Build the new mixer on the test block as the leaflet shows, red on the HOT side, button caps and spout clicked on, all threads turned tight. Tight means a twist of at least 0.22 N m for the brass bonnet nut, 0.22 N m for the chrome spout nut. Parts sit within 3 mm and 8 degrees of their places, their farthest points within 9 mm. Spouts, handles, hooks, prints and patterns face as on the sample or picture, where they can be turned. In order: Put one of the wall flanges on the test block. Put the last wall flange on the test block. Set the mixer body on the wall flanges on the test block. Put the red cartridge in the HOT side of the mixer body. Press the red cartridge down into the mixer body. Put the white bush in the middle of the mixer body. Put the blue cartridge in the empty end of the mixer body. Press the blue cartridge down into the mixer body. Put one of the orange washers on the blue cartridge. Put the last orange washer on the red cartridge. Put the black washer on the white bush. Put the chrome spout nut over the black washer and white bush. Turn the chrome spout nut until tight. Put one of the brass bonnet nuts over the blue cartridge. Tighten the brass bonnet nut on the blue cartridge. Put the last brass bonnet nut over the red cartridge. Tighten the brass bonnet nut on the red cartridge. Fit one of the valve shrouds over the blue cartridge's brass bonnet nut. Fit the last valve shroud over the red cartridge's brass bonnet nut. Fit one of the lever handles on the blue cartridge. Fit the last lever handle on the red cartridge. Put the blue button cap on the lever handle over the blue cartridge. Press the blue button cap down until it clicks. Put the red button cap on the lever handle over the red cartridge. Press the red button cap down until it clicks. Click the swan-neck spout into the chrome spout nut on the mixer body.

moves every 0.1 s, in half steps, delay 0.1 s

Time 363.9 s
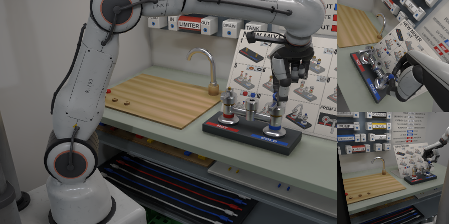C525 R577607496500600497515503599004t524546654i526581655m509563591r486560582l469558574e476529449

Rt500499500
Rt500498500i499503500
Rt500498500i499503500
Rt501495501i499508501m500499502r500499502l500499502
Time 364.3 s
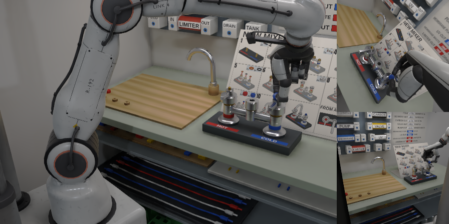C525 R577608496500600497515503599008t523544654i526583655m509563591r486560582l469558574e476529449

R497498499t501495501i499508501m500499508r500500504l500500504
R500490500t501495501i499506501m500500509r500499505l500500505
R501480502503500501500t501500500i500502500m500500509r500499505l500500504
R501480502t500503500m499500507r500500505
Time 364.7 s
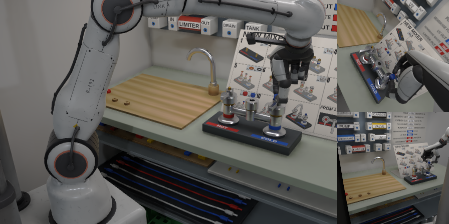C525 R577607496499600497515503599017t524538655i524591656m509562599r486559586l469558579e477529449

R500484500503500501500t500504500m499500503r500500503l500500502
R498490501m500500503r500500503l500500502
Rr500500503
R499496498r500499502l501499502
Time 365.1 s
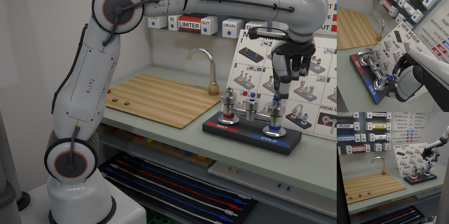C525 R577604497499600499515501599013t524542655i525591656m509562604r486559591l468558581e477530449

R499498498r500499502
hold
Rr500499501l501499501
Rt500502500i500498500l501499502
Rt500504500i500495500
Rt500504500
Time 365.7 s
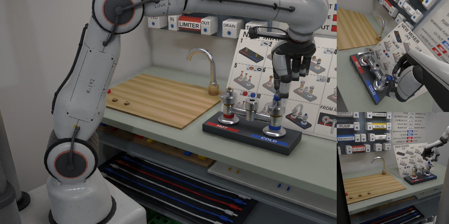C525 R578604497499600499515501599012t524543655i525590656m509562605r486557594l470556584e477530449

Rt500504500i500495500
Ri501495500
Rt500502500i501495500
Rt500503500i501495500
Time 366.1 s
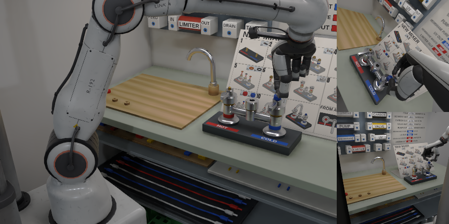C525 R578604497499600499515501599004t524548655i525584657m509562605r486557594l470556585e477530449

Rt500503500i500495500
Rt500504500i500495500
Rt500504500i500495500
Rt500504500i501495500
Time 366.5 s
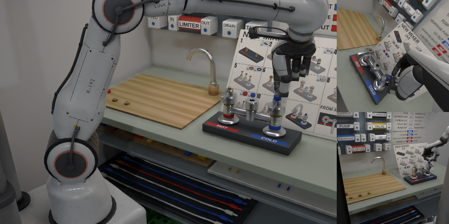C525 R578604497499600499515501599000t524551655i526579657m509562605r486557594l470556585e477530449

Rt500504500
Rt500504500i500497500
R497504499t500505500
R497510499t500500499i500499499
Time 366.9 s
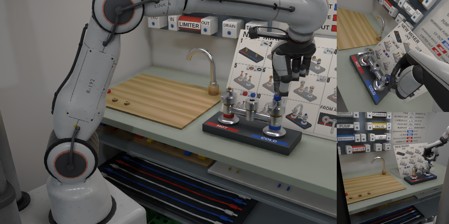C525 R578604497499600499515501599000t524556655i526575657m509562605r486557594l470556585e477530449

R497514499t501508495i502491495m500500498r500500498l500500498
R497522499t501505497i501495498m500499495r500500496l501500496
R499528498t502515493i502486493r500500496
R498536496t504525486i505477485m500500495r500500496l501501496
